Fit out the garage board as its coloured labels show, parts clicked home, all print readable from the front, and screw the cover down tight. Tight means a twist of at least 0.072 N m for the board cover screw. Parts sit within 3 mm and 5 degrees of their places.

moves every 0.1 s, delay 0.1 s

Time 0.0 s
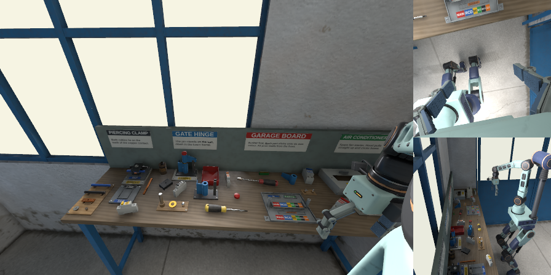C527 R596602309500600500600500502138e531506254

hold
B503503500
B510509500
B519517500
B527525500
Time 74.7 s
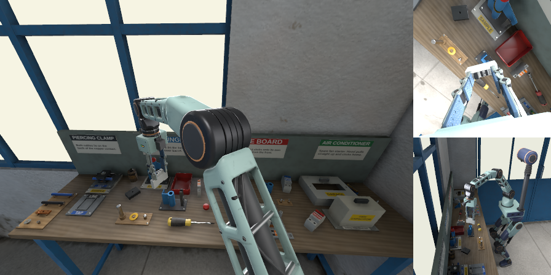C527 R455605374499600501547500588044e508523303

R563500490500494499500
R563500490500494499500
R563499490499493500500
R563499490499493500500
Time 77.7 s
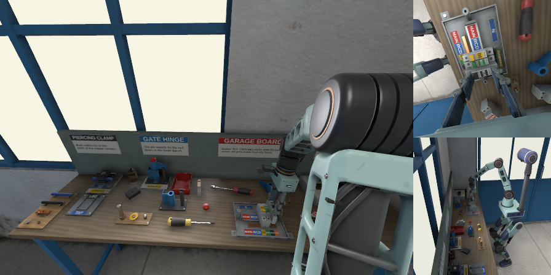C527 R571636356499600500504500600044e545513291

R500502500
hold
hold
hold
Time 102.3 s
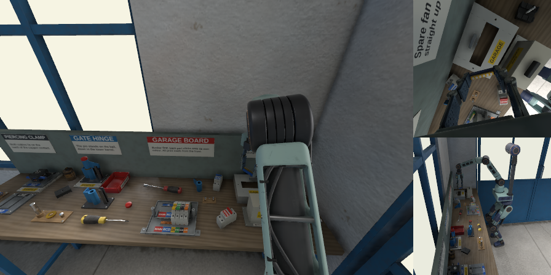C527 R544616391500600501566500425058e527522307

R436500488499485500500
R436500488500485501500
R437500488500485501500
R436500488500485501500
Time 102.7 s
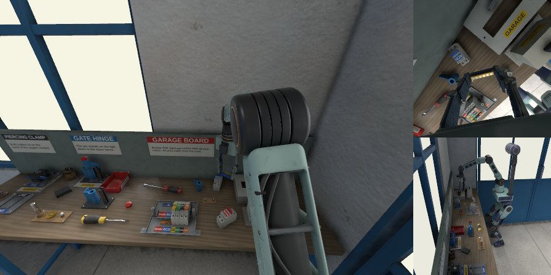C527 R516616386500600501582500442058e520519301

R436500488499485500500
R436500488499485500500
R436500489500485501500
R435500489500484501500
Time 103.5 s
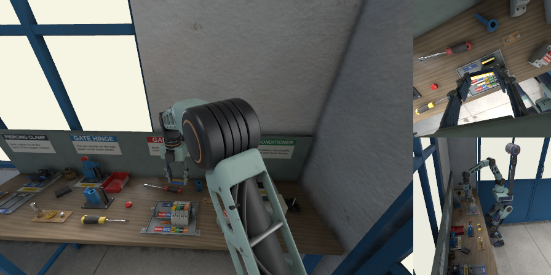C527 R461620375501600500599499485058e502524301

R474537496500488501500
R489528498500493501500
R497512500
hold
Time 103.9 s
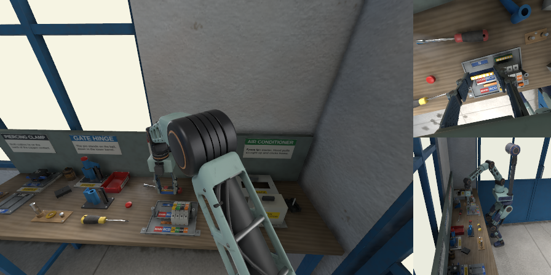C527 R454631374500600500600500496058e498528304

R500500500
hold
hold
R497518502
R494537503e487514509
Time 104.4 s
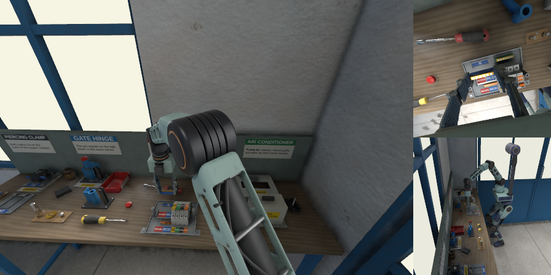C527 R454632374500600500600500496058e498528304

R495546502
R499540501
R501525500
R500510500
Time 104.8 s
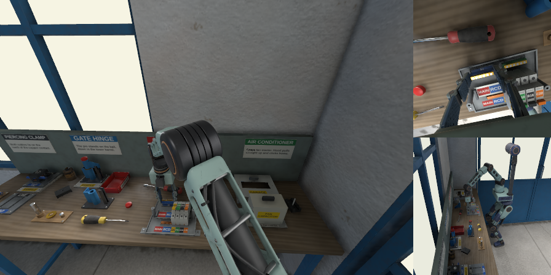C527 R452650374500600499600500496058e493535309

R500502500
hold
hold
hold
R500499500
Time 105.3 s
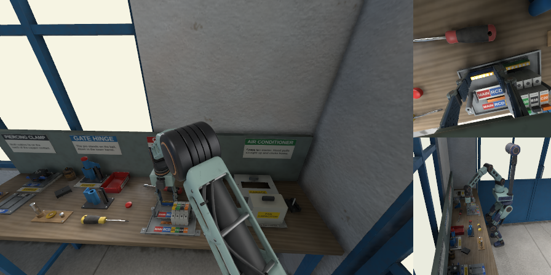C527 R452651375500600500600500496058e493536310

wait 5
R500503499
R500505499
R500504500500499500500
hold
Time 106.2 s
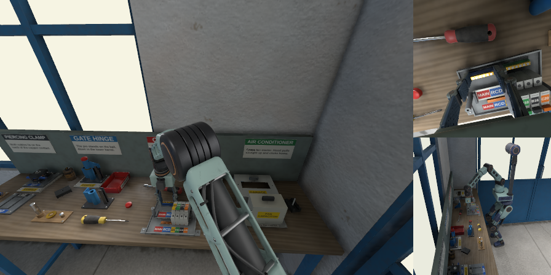C527 R452652374500600500600500496058e492536310

hold
hold
R500504500
R500509500
R500514500
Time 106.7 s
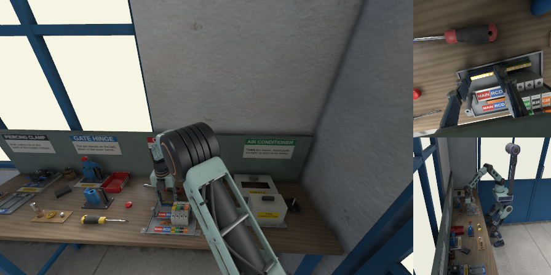C527 R452653375500600500600500497058e492537311

R500519500
R500519500
hold
hold
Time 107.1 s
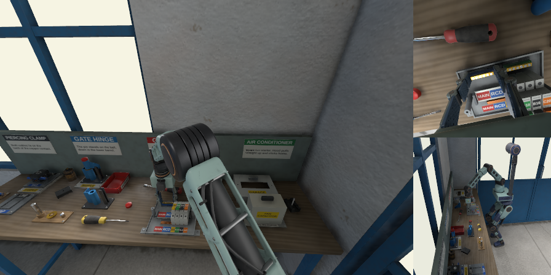C527 R452653375499600500600501497058e491537312

R500509500
R500500500
R500498500
hold
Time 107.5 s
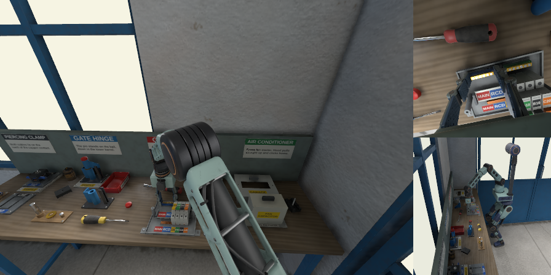C528 R452653374499600500600501497058e493536310

hold
R500497500500500499510
hold
R500498500
R500501500499500500500
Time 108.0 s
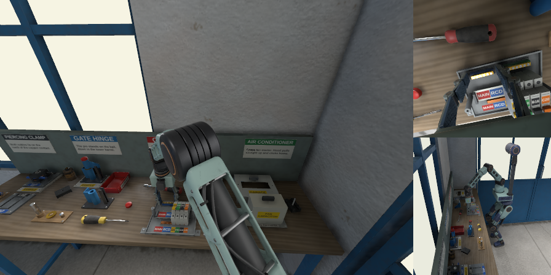C527 R452652375500600501600500497069e492536310

hold
hold
R500478500
R501455500500499500500
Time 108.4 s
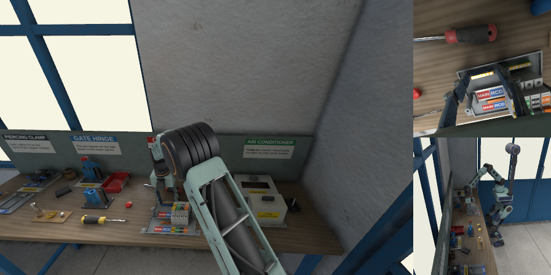C527 R452651374500600499600500497069e493536310

R503441501500494500500
R507442503500488500500
R521449510500481499500
R537460517500476499486
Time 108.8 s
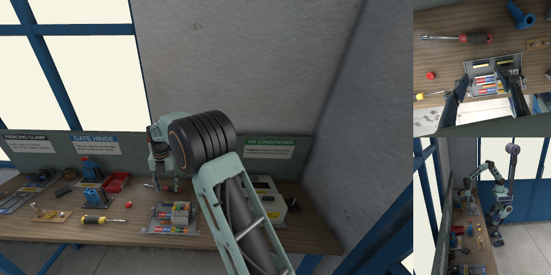C527 R456624377500600501599500514069e500527304

R550475524500473500500
R556488526500472500500
R557497526500473499500
R556500527500473499500
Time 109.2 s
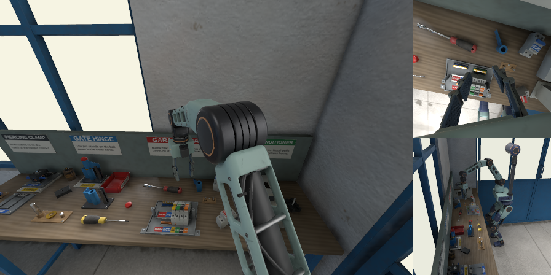C527 R479617387500600501585499552055e512525307

R557501527501472499500
R556503527501473499500
R555511526501473498500
R551521523500473498500
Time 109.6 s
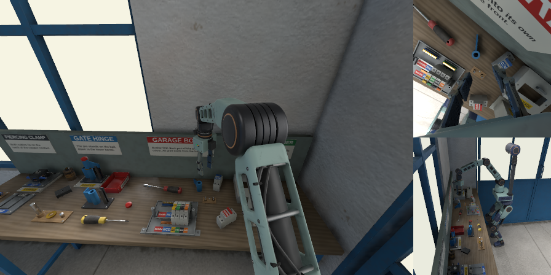C527 R501618398500600502562498579055e520526312

R537532517500474499500
R520538510501478499500
R508528505501486499500
R502512502
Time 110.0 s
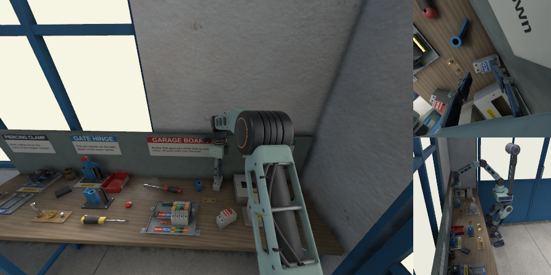C528 R515632404501600502530497595055e528532319

hold
hold
R500500500
hold
R500502501
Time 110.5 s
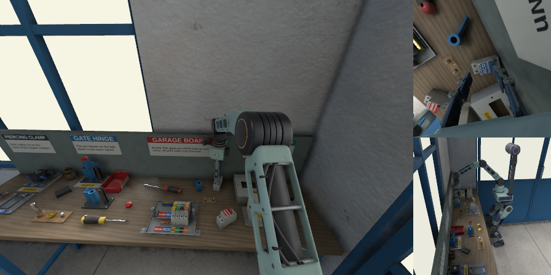C527 R515633404501600503529497596055e529533320

R501511507
R502520512
R501523509
R500520503
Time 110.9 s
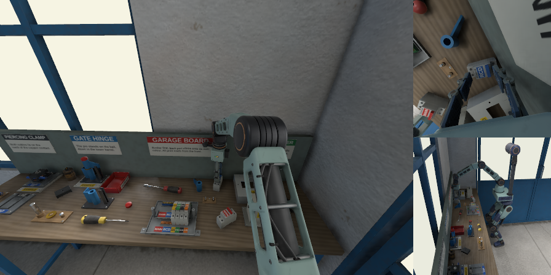C528 R516639407501600503529497596055e529536323

R500511500
hold
hold
hold
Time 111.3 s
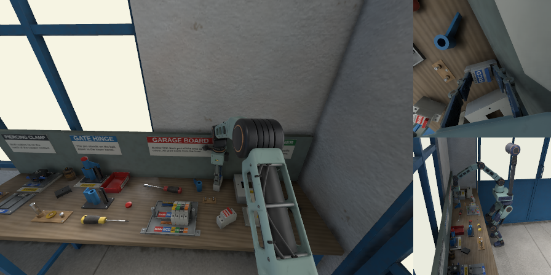C527 R516643408501600503529497596055e529538325

R500500500500500500478
hold
hold
hold
hold
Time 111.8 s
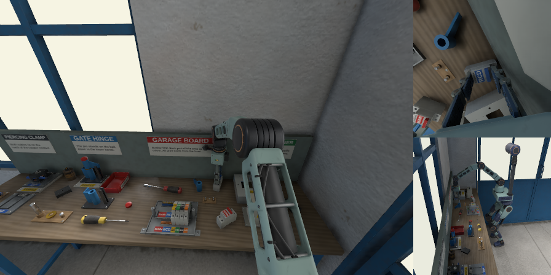C527 R516643408501600503529497596045e529538325

hold
hold
hold
R500484500
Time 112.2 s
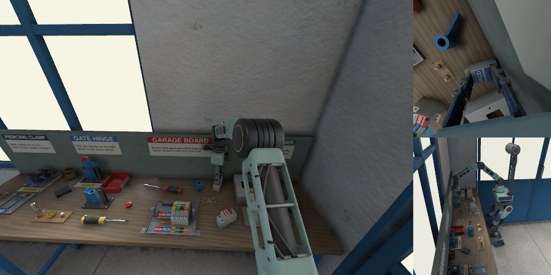C527 R516643408501600503529497596044e529538325

R500466500500501500500
R500449499501503500500
R498443497500508500500
R494445493500521501500
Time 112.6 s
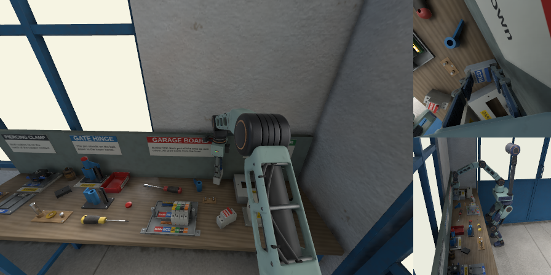C528 R516627408501600504532496595044e529534322

R488453489500534502500
R479464483500541501500
R472474479500542501500
R467483475500542501500
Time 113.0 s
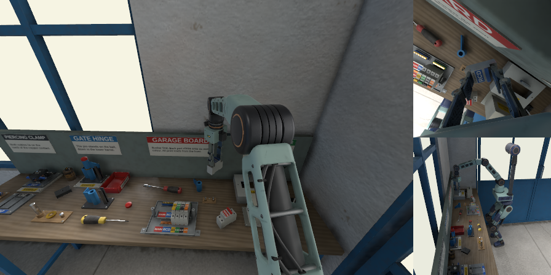C528 R507607401501600503580497560044e523526312

R466490472499541502500
R463496470499542502500
R464499470499542501500
R463500469499542501500
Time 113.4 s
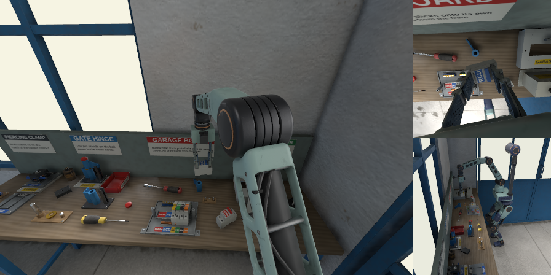C527 R492605388501600502600499502044e516521303

R463499469500542501500
R463499469500543501500
R464499470499542501500e484496481
R464501470499542501500
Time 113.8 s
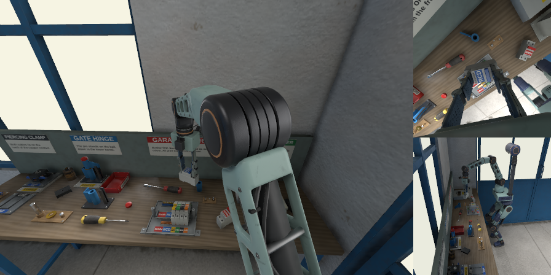C527 R475605375500600501582500443044e509518294

R464505470499542501500
R466512472500542501500
R470520475500542500500
R478529482499541500500
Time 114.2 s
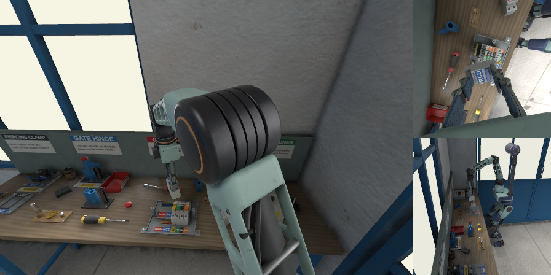C527 R462609364500600501540501408044e505517289

R487533490499538501500
R495523496499523501500
R498508498
R500501499
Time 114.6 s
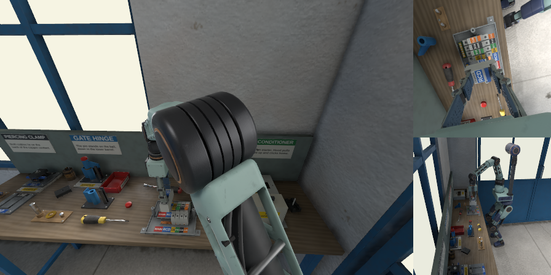C528 R457620359500600499497499400044e499519288

R500500500501500500500
R500499500
hold
R500502500499500500500
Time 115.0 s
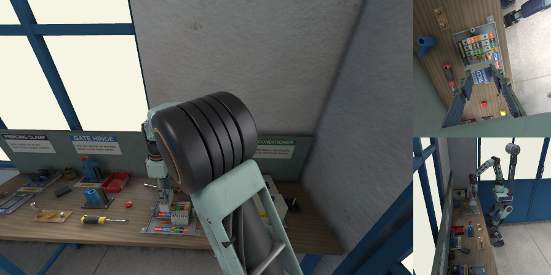C527 R457620359500600500496500400044e499519288

R499516501497500498500
R499531501496499497500
R499537501
R501534500
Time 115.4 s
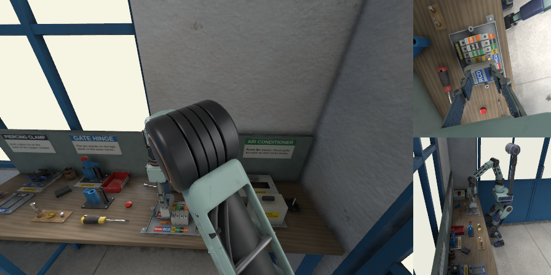C528 R457632359503600496497496400044e495523293

R501520500
R501509500
hold
hold
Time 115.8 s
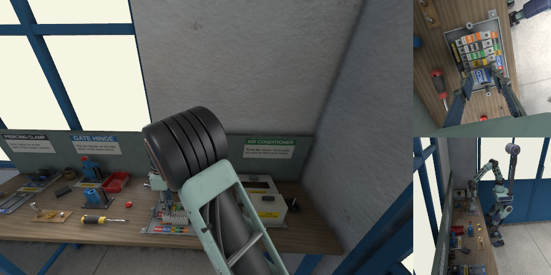C527 R457638360502600496497496400044e493525294

hold
R500499500500500499500
R500500499501500498500
R500503499501500498500
R501505500
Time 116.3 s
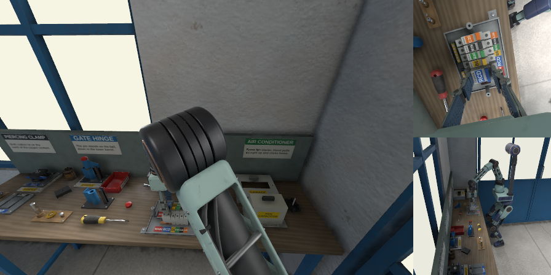C527 R457638359504600497497497400044e492525294

hold
hold
hold
R501504500
R501508500501500499500
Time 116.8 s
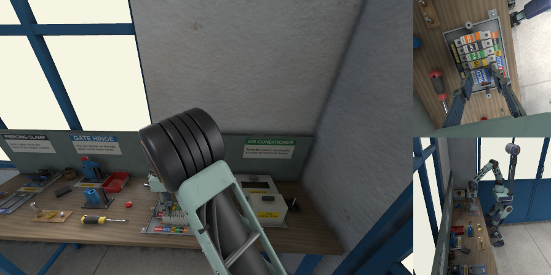C527 R457639359504600497497497400044e492526294

R501514500
R501520500
R501521500500500498500
hold
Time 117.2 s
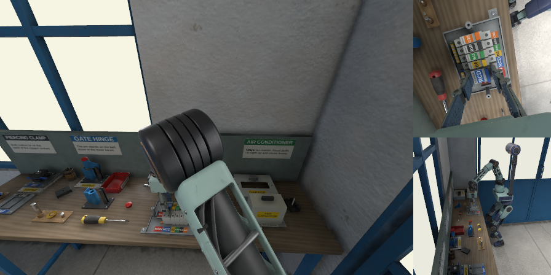C527 R456640360503600498497498400044e491526296

hold
R500509500
R500499500
R500497500
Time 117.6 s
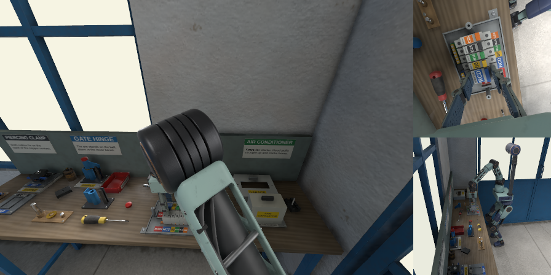C527 R457640360504600498497498400044e491526295

hold
hold
R500497500499500499510
R500497500499500499509
